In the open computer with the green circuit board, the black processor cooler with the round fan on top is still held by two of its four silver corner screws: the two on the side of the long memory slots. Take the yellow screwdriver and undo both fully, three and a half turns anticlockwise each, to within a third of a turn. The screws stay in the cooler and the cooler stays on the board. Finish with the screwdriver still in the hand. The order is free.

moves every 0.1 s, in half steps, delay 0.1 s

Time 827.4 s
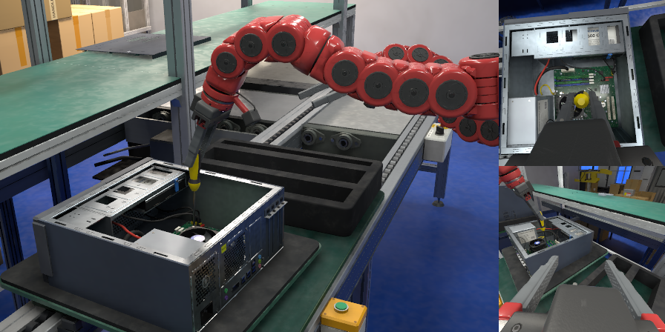C523 R536599592409532473472504596080e630604583 L473610522467591524564502577023e541556489

L506494501498564501500
hold
hold
R503496498
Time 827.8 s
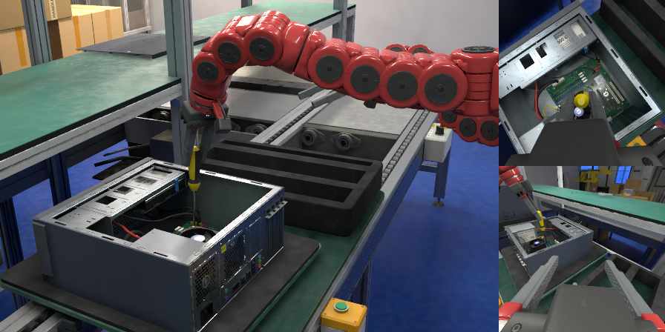C523 R536599592409532473472504596080e630604584 L473610522477591533587504550023e537551485

L500502497
L500506497
R502498499 L502510499
L502510499
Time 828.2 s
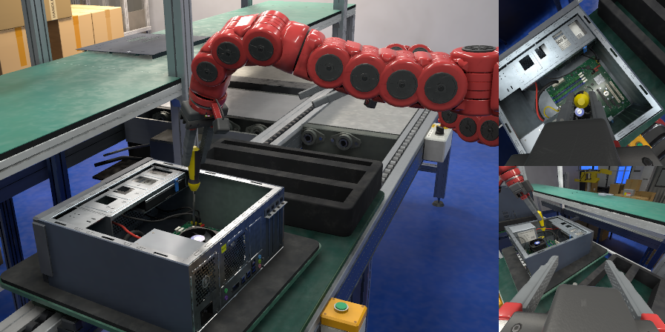C523 R537598592409532473472504596080e630604583 L473611522477591533587504549023e537551484

R502498499 L503512500
L503514498500498500500
L503514498500488500500
L502516499502476499500
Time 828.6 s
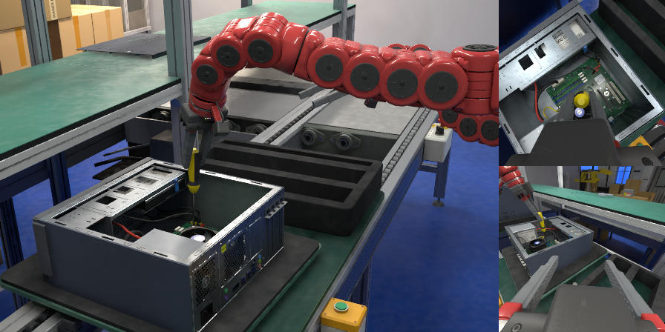C523 R537598592409532473472504596080e630604583 L473611522477591534587504550023e537552484

L502516499502456499500
L499516498503440498500
L499514498503428498500
L499514498505424496500
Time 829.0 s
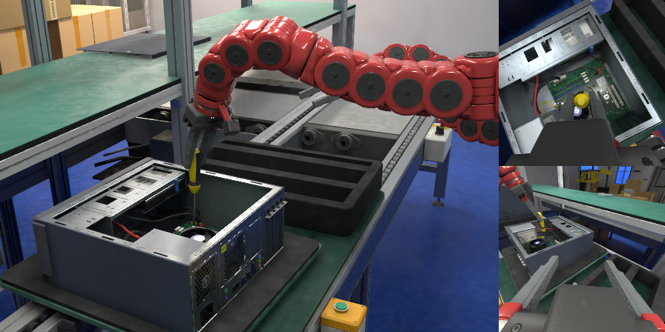C523 R537598592409532473472504596080e630604584 L473611522470591528573503569023e541557489

L499516498505422496500
L499514498505424496500
L498516497505424496500
L500516497505424496500
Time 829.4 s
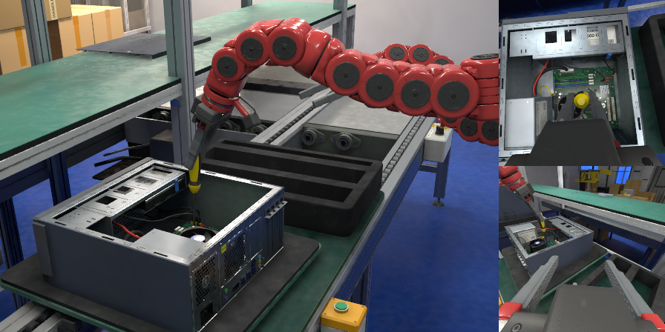C523 R537598592409532473472504596080e630604584 L473611522461591516539500592023e546556496

L500516497505422496500
L502514496505424496500
L502514496505434496500
L502514496504448495500
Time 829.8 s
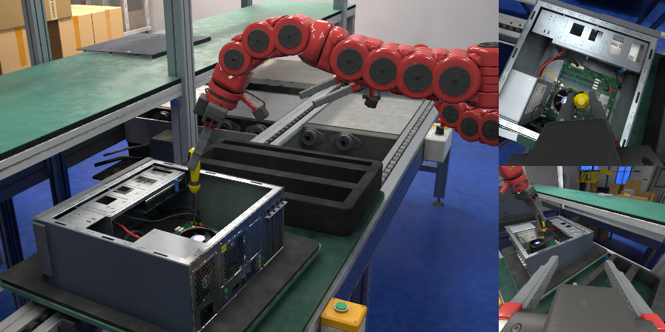C523 R537598592409532473472504596080e630604584 L472611522457590501498498600023e548551505

L504510495502468496500
L504502495503484498500
L504494495502494499500
L505488496
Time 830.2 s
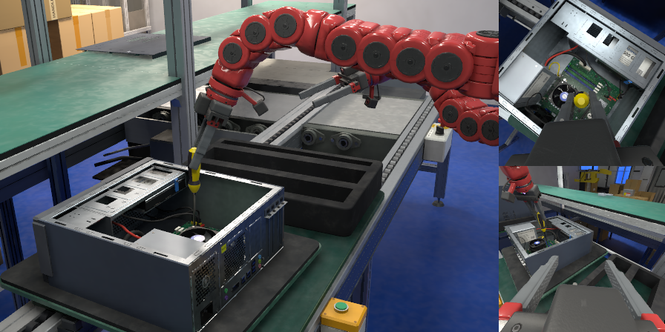C523 R537599592409532473472504596080e630604584 L472611522458591495480497598023e548548507

R503496498 L506486498
L506486498500500503500
R503496498 L506492498
hold
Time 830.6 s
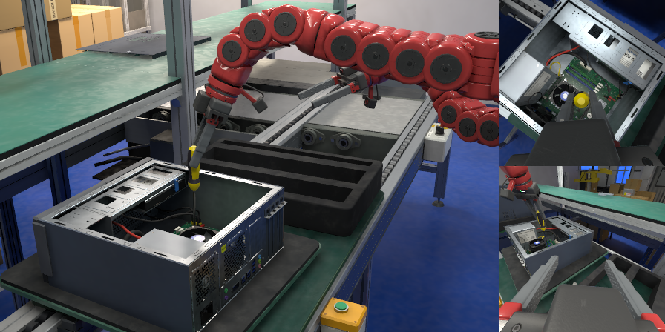C523 R537599592409532473472504596080e630604584 L472610522458591495480496598023e548548507

hold
R500498497
hold
hold
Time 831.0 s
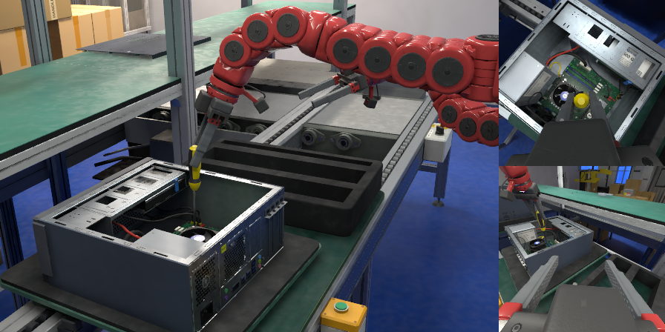C523 R536599592409532473472504596080e630604583 L473610521458590494480496598023e549549507

L502496496
L500496497
hold
hold
hold
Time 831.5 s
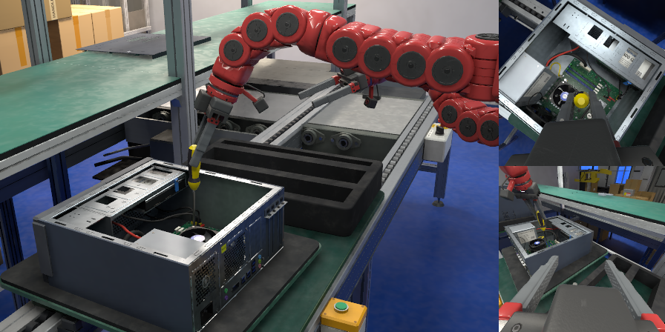C523 R536599592409532473472504596080e630604583 L472610521458590494480496598023e548548507

hold
L505500496500518500500
L503500498500540503500
L503498498496570505500
L503494500495594506500
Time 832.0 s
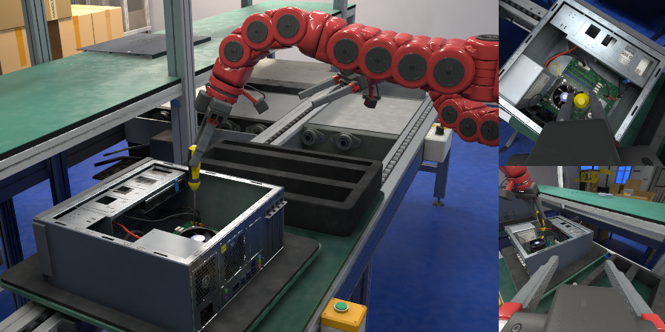C523 R536599592409532473472504596080e630604583 L472610522457590499491496600023e549552504

L503498498494610505500
L503496500494618505500
L503498500494620502500
L503496500495618504500
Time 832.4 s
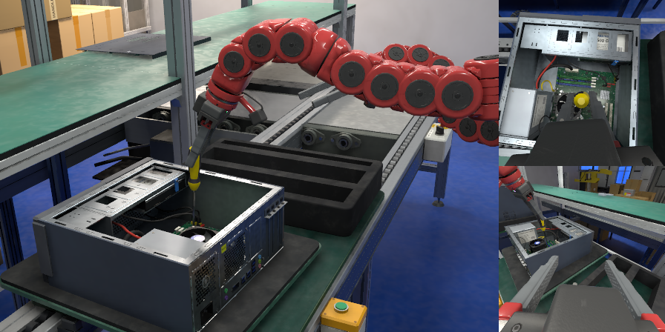C523 R536599592409532472472504596080e630604583 L473610522461590520547501588023e545559491

L503494500497602502500
L502492499498582504500
L503494498498552501500
L503494498
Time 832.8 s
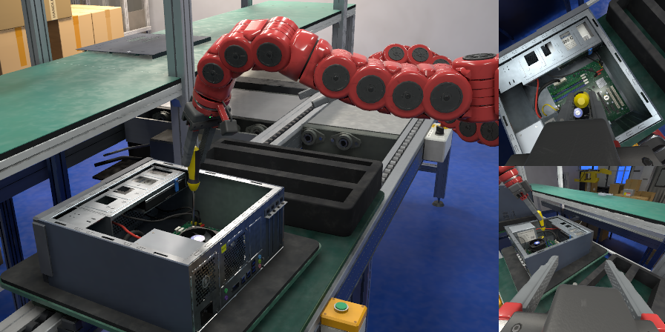C523 R536599592409532473472504596080e630604583 L473610522475590536586504550023e537553483

hold
hold
R503498500 L503502498
L502506499
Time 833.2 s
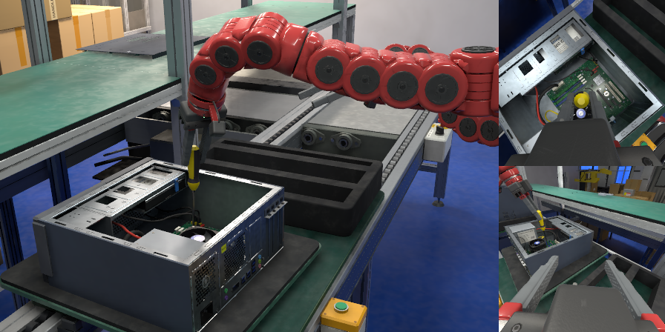C523 R536599592409532473472504596080e630604583 L473610522478590537590504544023e536551482

L502510499
R502498499 L502510499
L502512499
L503514498500498500500
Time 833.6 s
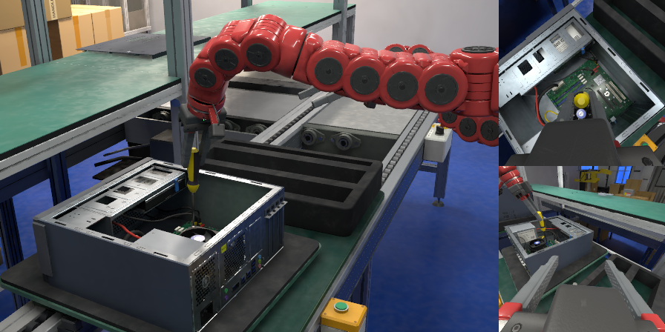C523 R536599592409532473472504596080e630604583 L473611522478590537590504544023e536552482

L502514499502486499500
L502514499502472499500
R499498498 L502514499503452498500
L500514500503434498500
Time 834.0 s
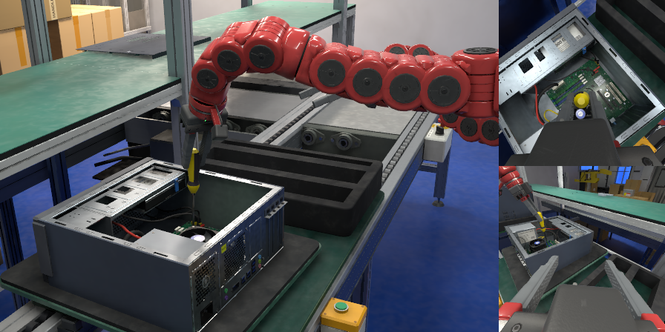C523 R537598592409532473472504596080e630604584 L473611522475590536586504551023e538556484

L499514498505422496500
L499514498505418496500
L498514497506416495500
L498514497506416495500
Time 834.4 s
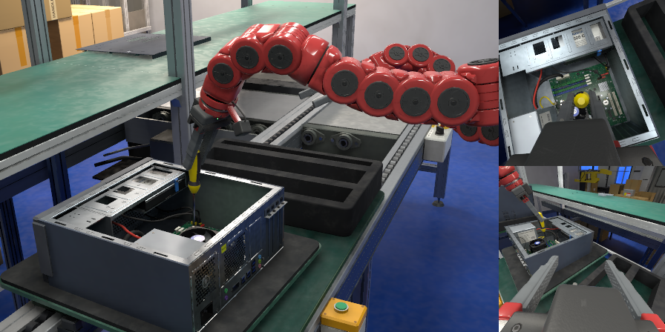C523 R537598592409532473472504596080e630604583 L473611522463589525559502581023e545560491

L498514497508414497500
L500514497505414496500
L500514497505414496500
L500514497505418496500
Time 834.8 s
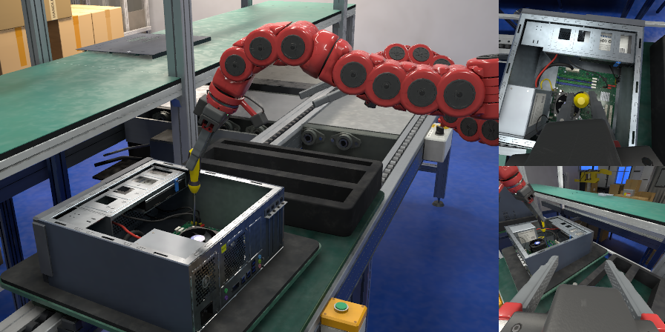C523 R537598592409532473472504596080e630604584 L472611521455589509516498599023e550556501

L503514498505430496500
L502512496505444496500
L502508496505464496500
L501500494
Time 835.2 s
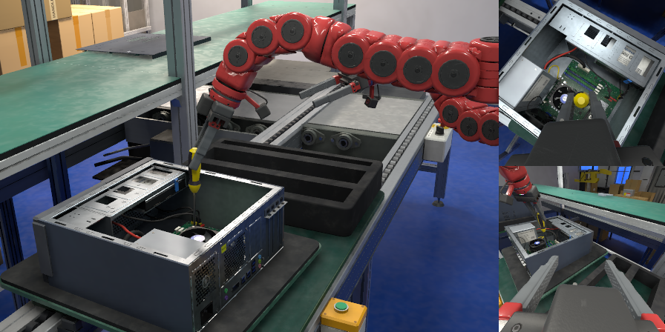C523 R537598592409532473472504596080e630604584 L472611522455589493479497598023e549550508

L502492496503492500500
L503486498
hold
L505486496
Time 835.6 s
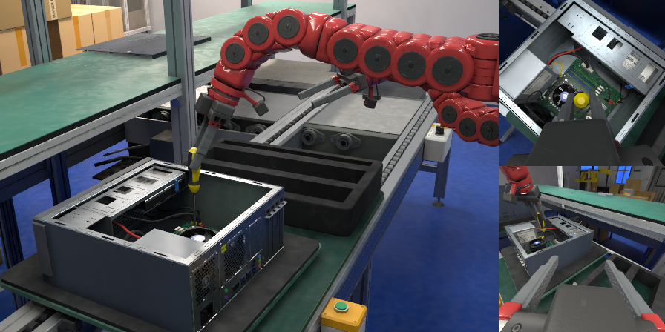C523 R536599592409532473472504596080e630604583 L472611521456589492473496596023e550550508

hold
hold
hold
hold
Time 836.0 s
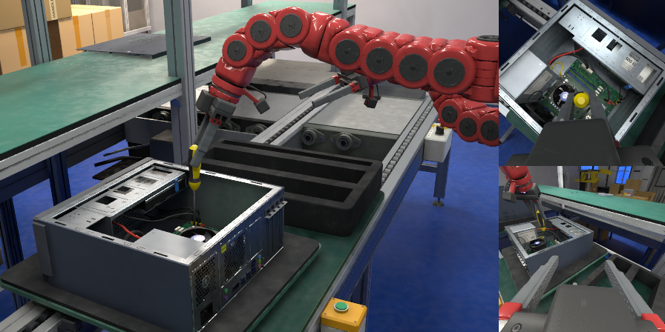C523 R536598592409532473472504596080e630604583 L472610521456589492473496596023e550550508

L494496502498520497500
L486496505494542495500
Re500500500 L483496507494574492500e467452462
L488500507494598492500e464470444
L494498505498614494500e463482428
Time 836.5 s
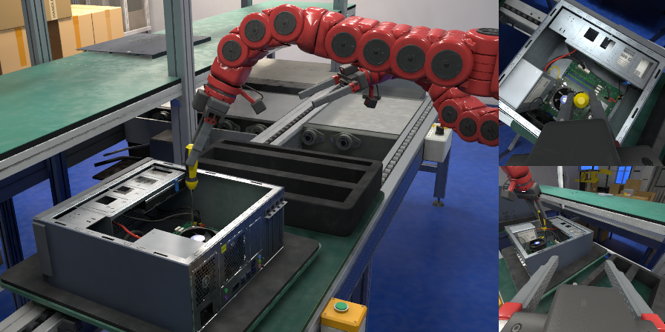C523 R537598592409532473472504596080e630604583 L470610522458591499497499600023e546544504

Re498500501 L500496503499620498500e458490422
L507496500502622503500
L512496496502622506500
L517496493503608508500
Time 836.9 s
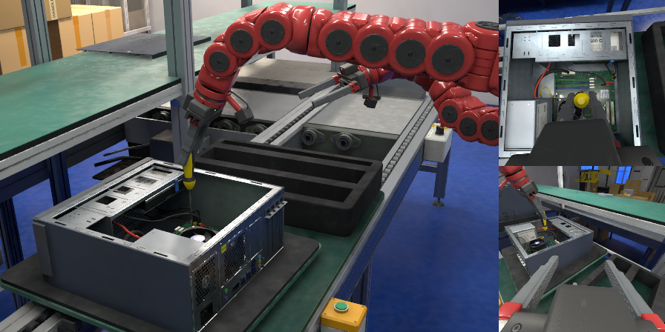C523 R536599592409532473472504596080e630604584 L469610523466591524558500581023e540542492

L520496493503588508500
L516498495504558505500
hold
L509498499501512502500
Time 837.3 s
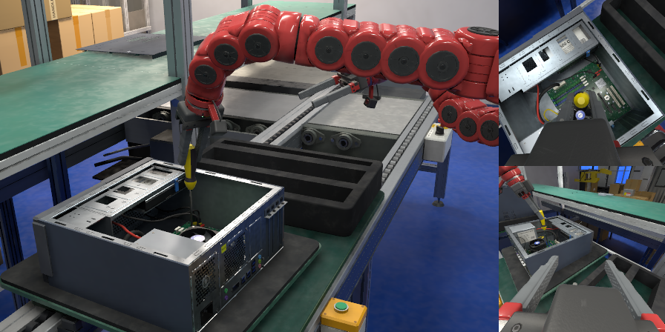C523 R536598592409532473472504596080e630604584 L471610523478590538588502547023e535544483

L506496498
L505500496
R502498499 L504504499
L503508498
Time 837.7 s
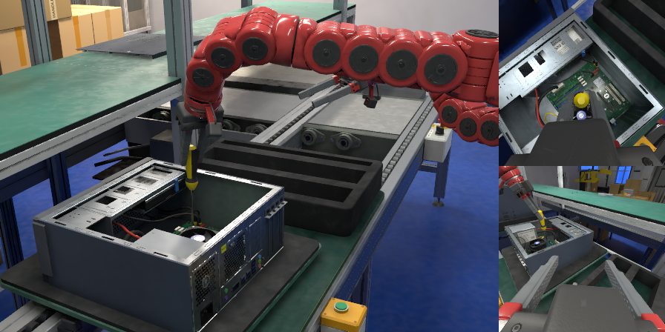C523 R536598592409532473472504596080e630604584 L472610523479590539590502544023e535544483

R502498499 L503510498
L503512498
L503512498500498500500
L502512499500488500500
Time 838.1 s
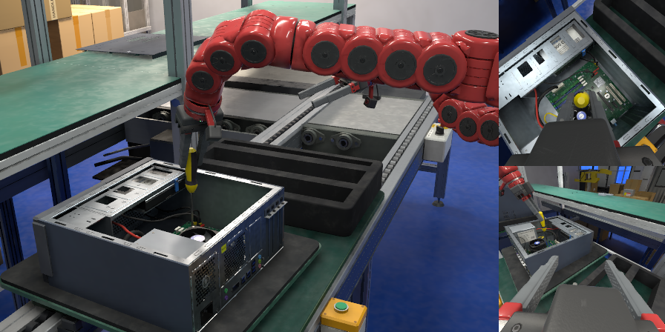C523 R537598592409532473472504596080e630604584 L471611523479590539590502544023e534545482

L500512500500474497500
Re498500501 L497514502498454494500e521510539
Re500500500 L492514503497436492500e527522547
Re500500500 L494514502497424492500e530524555
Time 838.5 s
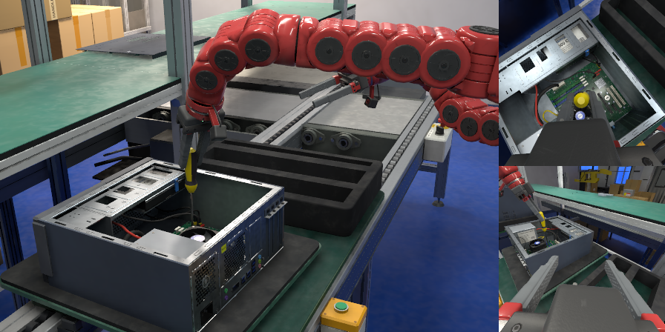C523 R537598592409532473472504596080e630604584 L471611523474590535582501557023e537545487

L494514499498418494500
L496514498499416496500
L499514498500416497500
L502514496500416500500
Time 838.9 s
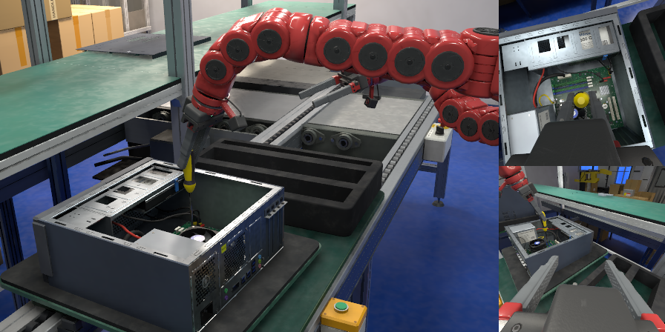C523 R537598592409532473472504596080e630604584 L469611523464591520550500586023e542546496

L505512494501416502500
L510512493504416505500
L511514492505416506500
L511512492506426505500
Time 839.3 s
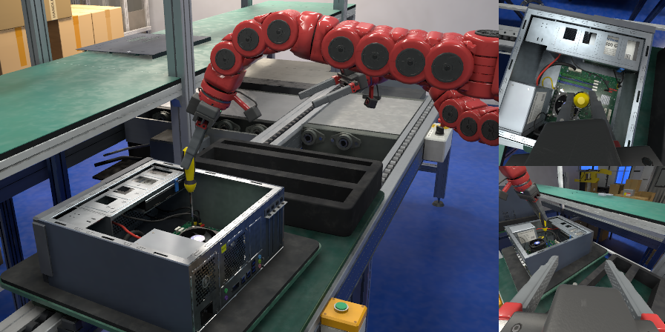C523 R537599592409532473472504596080e630604584 L470611523458591503507500600023e546548504

L510512490506440505500
L507508492505462504500
L505502494504480505500
L502494496e506506505
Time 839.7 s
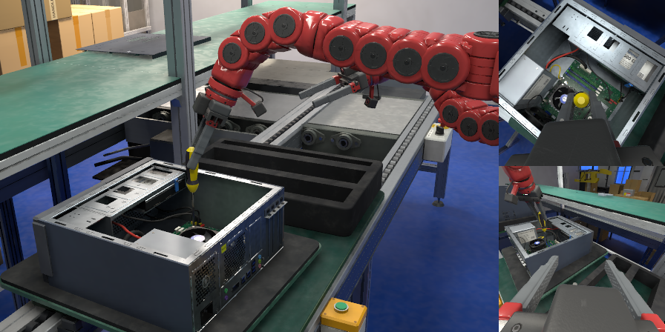C523 R537598592409532473472504596080e630604584 L471611522456589491476498597023e547548508

L502486496501498504500e510498507
L502484496e506490505
R503496498 Le504488505
hold
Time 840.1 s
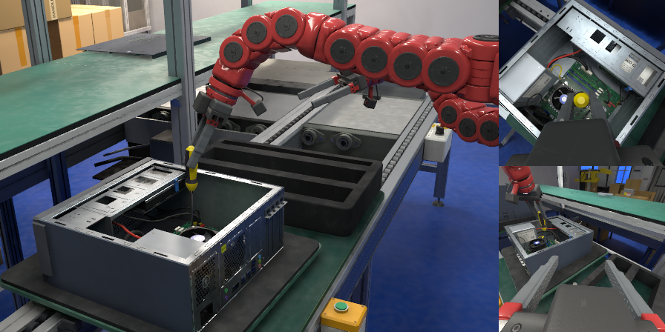C523 R536599592409532473472504596080e630604584 L471610522454589490475497597023e549549509

hold
hold
hold
hold
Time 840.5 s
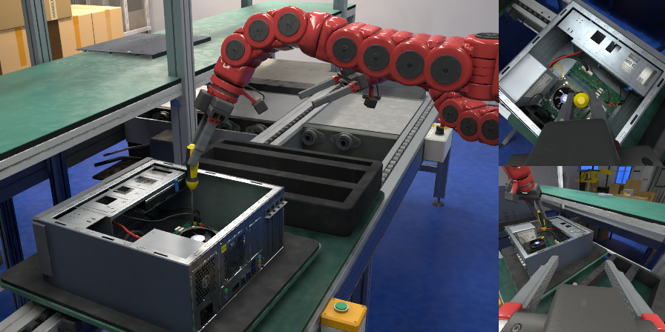C523 R536599592409532473472504596080e630604584 L471610522454588490474498597023e549549509

hold
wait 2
L500498500499518498500
L497500502499540496500e493482480
L494500505497574492500e484478462
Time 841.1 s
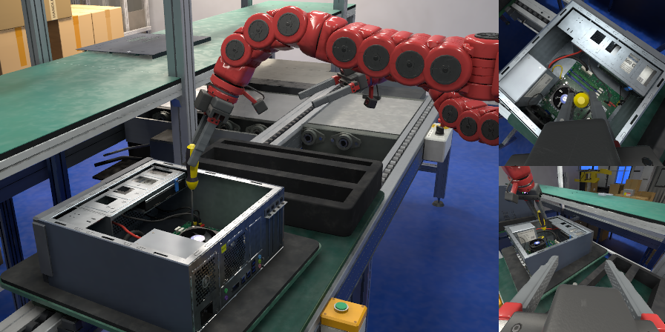C523 R536599592409532473472504596080e630604584 L471610522454589492478498598023e549549508

Re495502504 L494498505497598492500e473486443
L495496504498616494500e464498427
L498496501499622498500
L503496498502626503500
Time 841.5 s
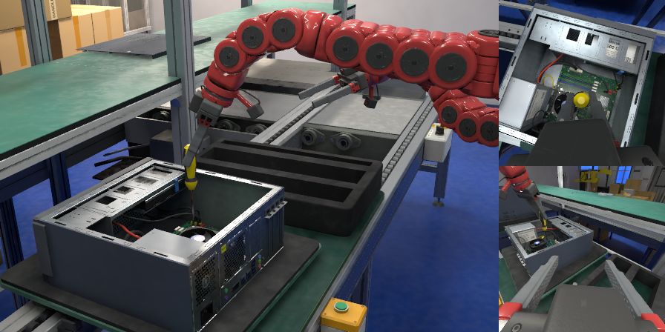C523 R536599592409532473472504596080e630604584 L470610523460591513529500596023e545547498

L512498496502624506500
L518496494503608508500
L520498493503586508500
L515498494504554505500
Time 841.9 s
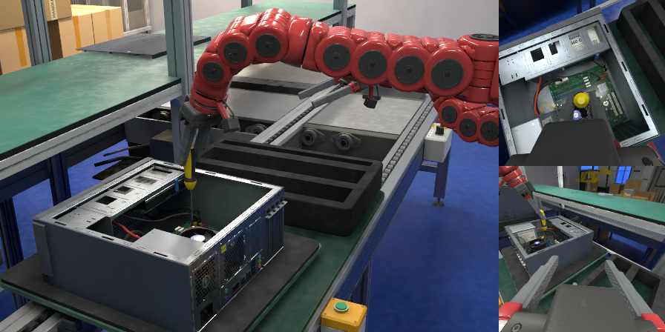C523 R536599592409532473472504596080e630604584 L471610523473589535581502559023e538548485

hold
L508498497
hold
L504502499
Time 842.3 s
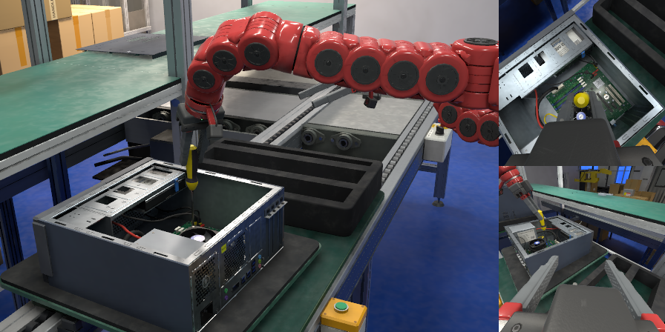C523 R536599592409532473472504596080e630604584 L472610523478589541590502544023e536549482

L502506499
L502508499
L503510498
L503512498
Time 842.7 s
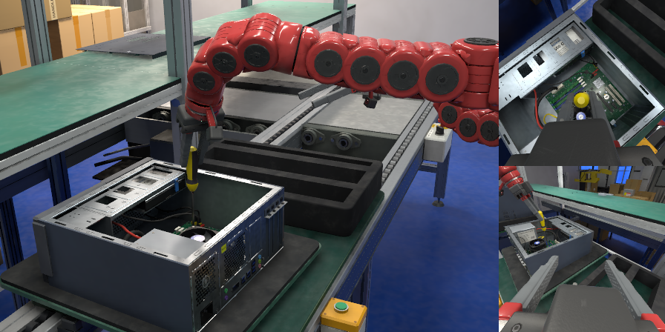C523 R536599592409532473472504596080e630604584 L472611523478589541590502544023e535549482

L504514499500498500500
L502514499500488500500
L497514500499472496500
L492516503498452494500
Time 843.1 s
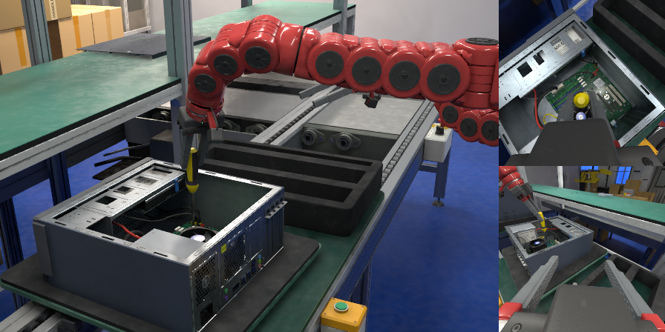C523 R537598592409532473472504596080e630604584 L472611523477588540589502546023e536550483

L488514504499434491500
L492514503497422492500
L493514500498416494500
L497514500499416496500
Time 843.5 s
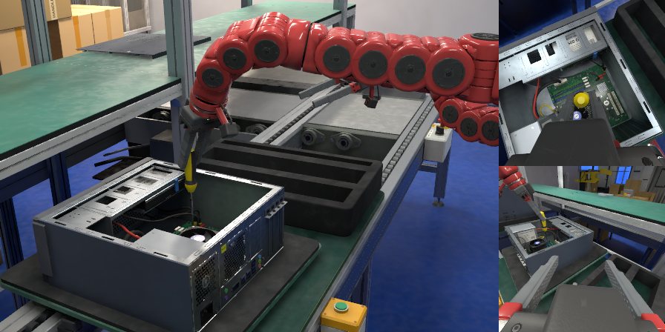C523 R537598592409532473472504596080e630604584 L470611523467590530568500574023e541547492

L499514498500414497500
L502514496502414499500
L506514495500414500500
L510514493504416502500
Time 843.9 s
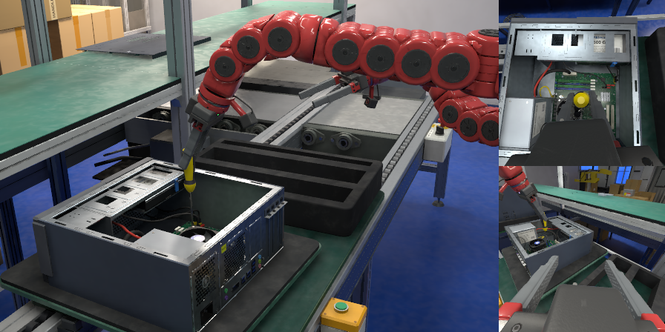C523 R537599592409532473472504596080e630604584 L469611523458590512528500596023e546549502

L513514491505418504500
L511514492506428505500
L510512490506442505500
L507508492505462504500
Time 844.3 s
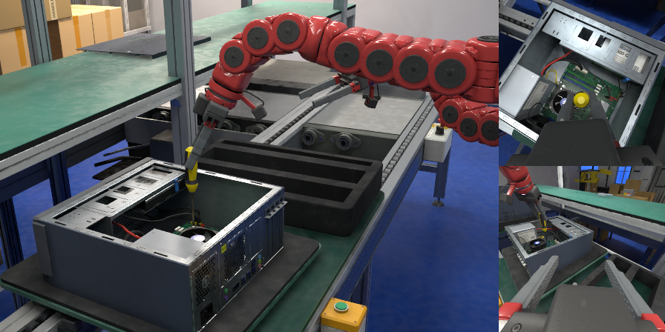C523 R537598592409532473472504596080e630604584 L471612522454589494485499599023e549551508

L504502495
L502494496502492503500
L502488496
L502486496
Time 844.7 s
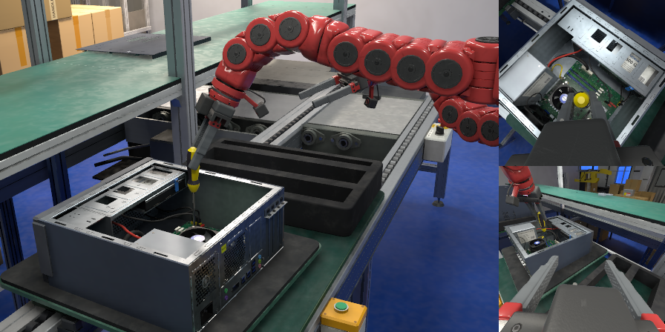C523 R536599592409532473472504596080e630604584 L472612522454588490473497596023e550552509

hold
L505494496
hold
hold
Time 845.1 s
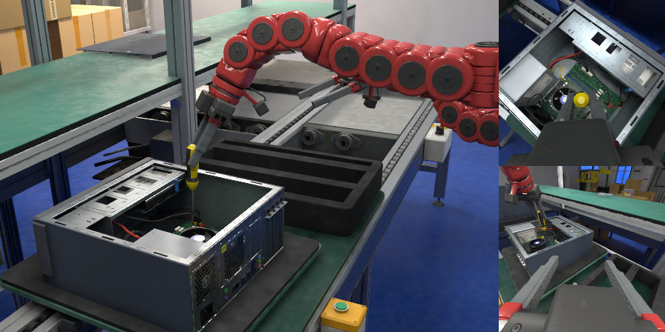C523 R537599592409532473472504596080e630604584 L471610522453587490473497596023e550553509

hold
hold
L497498500498520497500
L492498503495542494500
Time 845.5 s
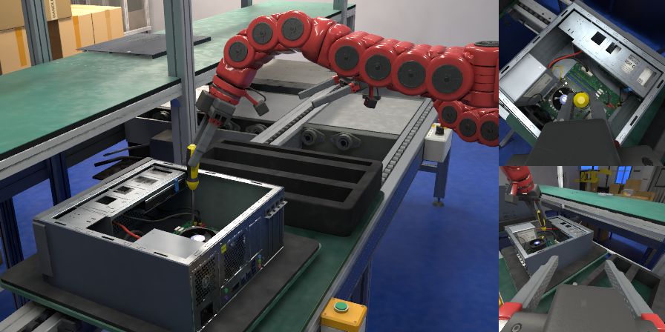C523 R537599592409532473472504596080e630604584 L471610522453588490475497597023e550553509

L488498504496574491500
L486498505496598491500e462504434
L491496504498616494500
L497496502500624497500
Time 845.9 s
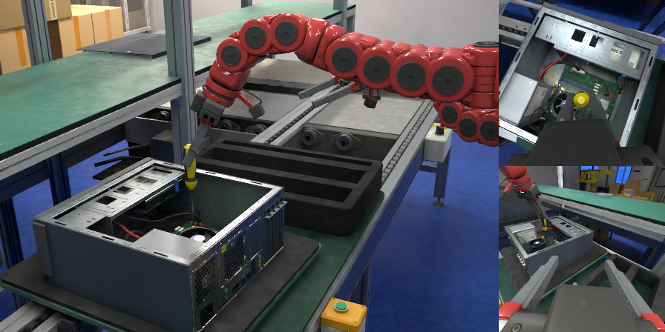C523 R537599592409532473472504596080e630604584 L469611523457590508521501598023e546553500

L504494499504628502500
L512494496505624506500
L516494495506608508500
L518494494504586509500
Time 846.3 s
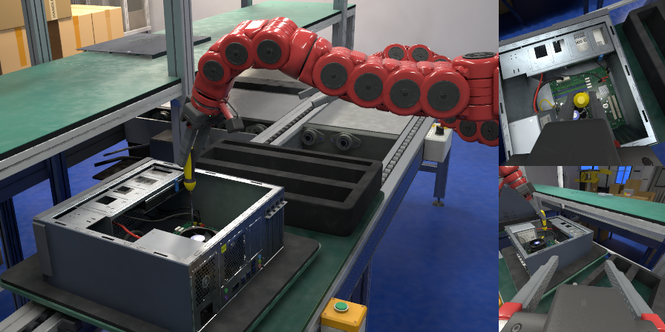C523 R536599592409532473472504596080e630604584 L470611523471589534577501564023e538556484

L514494495505554506500
hold
L506494498501510502500
L503496500
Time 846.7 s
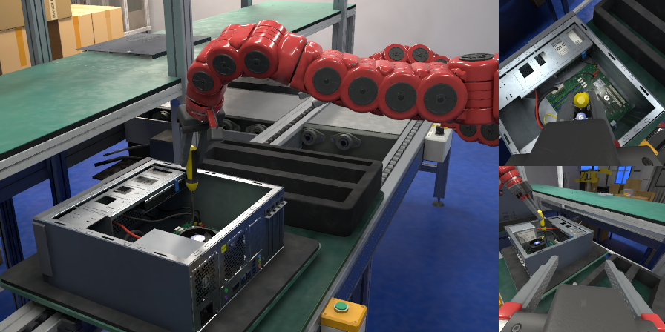C523 R536599592409532473472504596080e630604584 L472610523478588542590502544023e535555479

L503500500
L502504499
L502508499
L502510499
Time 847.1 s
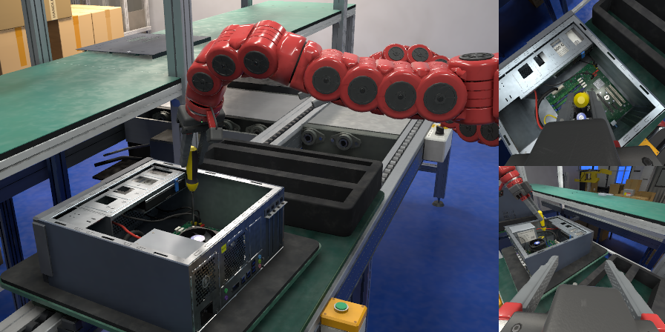C523 R536599592409532473472504596080e630604584 L472611523478588542590502543023e535555479

L502512499
L502516499500498500500
L499516498500486497500
L496516501499472496500
